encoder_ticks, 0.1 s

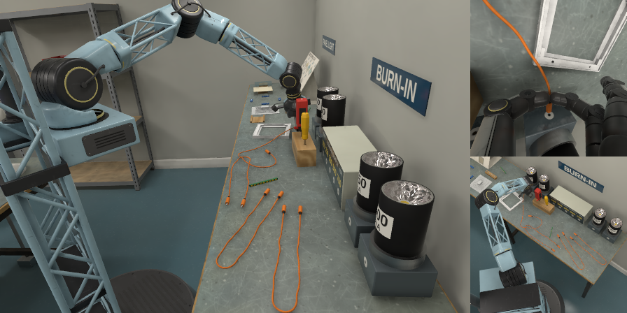R joints -15 70 -46 80 -96 -48 74, 928 -119 47, 35 13 -93, 66 67 34, 0, tips 0 -10 158, 30 101 173, 0 11 161, -30 101 173. Torso joints 574. Base. Camera -148 -926 547, 58 69 -43, 74 -67 -8
1875,2847,1527,2955,950,1504,2886,0,0,-10,158,30,101,173,0,11,161,-30,101,173,574,0,0,2048

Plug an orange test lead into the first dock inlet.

1883,2858,1526,2932,945,1499,2898,0,0,-7,156,30,102,173,0,5,158,-30,102,173,574,0,0,2048
